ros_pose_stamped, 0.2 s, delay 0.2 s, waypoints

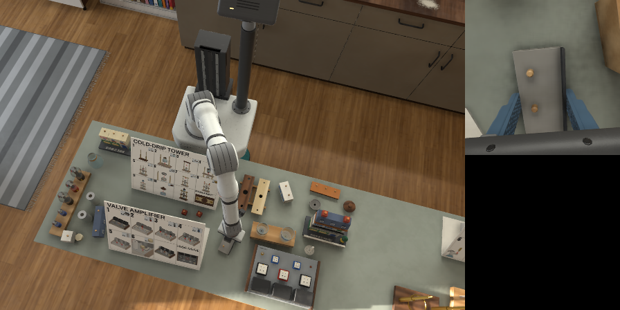R 490 243 777, 1 0 -100, 21 98 0, 55. Base. Camera 824 285 2474, -39 -7 -92, -24 97 3
pose: {position: {x: 0.4897, y: 0.2432, z: 0.7769}, orientation: {x: 0.106, y: 0.994, z: 0.001, w: 0.003}}
gripper: {position: 0.0546}
base: {forward: 0.0000, left: 0.0000, turn_left: 0.000}

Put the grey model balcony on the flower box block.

pose: {position: {x: 0.4898, y: 0.2433, z: 0.8225}, orientation: {x: 0.106, y: 0.994, z: 0.001, w: 0.001}}
gripper: {position: 0.0449}
base: {forward: 0.0002, left: 0.0000, turn_left: -0.001}
